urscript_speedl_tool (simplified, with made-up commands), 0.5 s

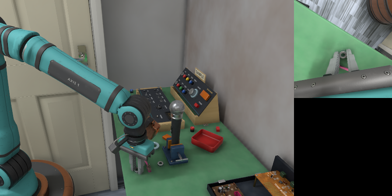R -40 557 595, 0 100 0, -83 0 56, 19. Camera 571, 0 44 90, 100 1 0

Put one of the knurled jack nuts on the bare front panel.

speedl(in_tool([-0.054, 0.027, -0.085, 0.01, 0.01, -0.29]), a=5)
rq_move(255)
